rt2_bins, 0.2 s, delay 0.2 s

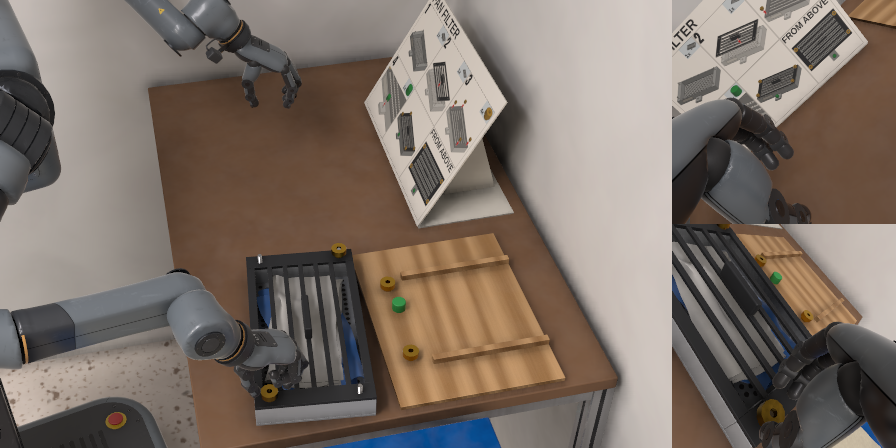R 319 -467 82, -1 -1 -100, 100 9 -1, 33, tips 17 22 123, 26 71 124, 6 71 125, -13 41 66. L 572 131 155, -1 2 -100, -95 33 2, 46, tips 17 -16 124, 26 -78 125, 6 -78 125, -15 -78 121. Base. Camera -22 -1447 1307, 32 68 -66, 90 -43 -1

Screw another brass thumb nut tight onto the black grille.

0 128 128 128 128 128 212 167 128 128 128 128 128 128 128 128 128 128 128 128 128 128 128 128 128 128 133 128 128 128 128 128 128 128 128 128 128 128 128 128 128 128
